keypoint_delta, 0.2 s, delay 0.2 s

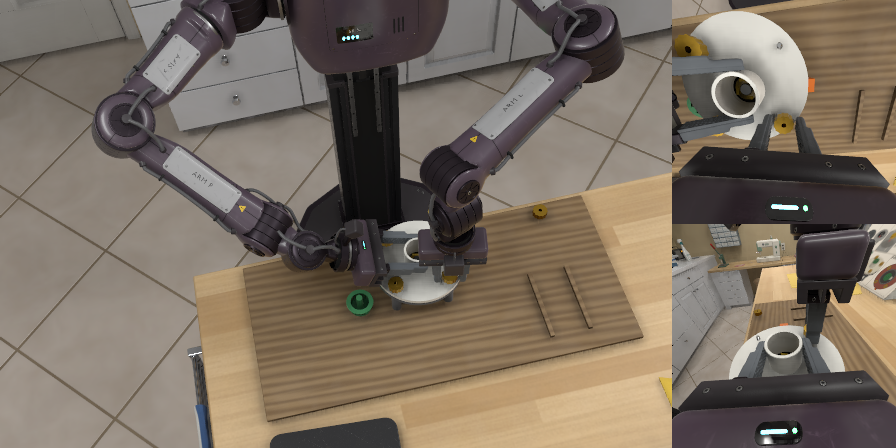R 41 1254 708, 93 34 14, 15 0 -99, 50. L 96 1261 667, 0 100 0, 100 0 -1, 33. Base. Camera 1366, -7 85 52, 100 8 0

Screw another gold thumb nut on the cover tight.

R500500500501500490498499510 L500500501467499503534499495 B500500500
